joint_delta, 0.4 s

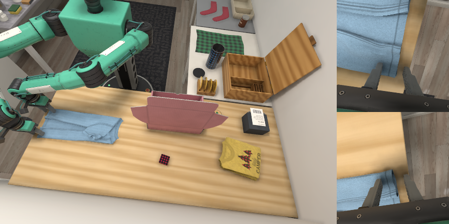R joints 89 43 -94 88 -87 81 44, 661 -243 22, 0 9 -100, 1 -100 -9, 45. L joints 99 -20 -108 66 103 -79 83, 520 -242 21, 5 8 -100, 0 -100 -8, 43. Torso joints 513. Base. Camera 876 444 888, -46 1 -89, -11 99 7

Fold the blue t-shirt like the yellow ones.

R494499498500496494500500 L494501496501496504501500 B500500500
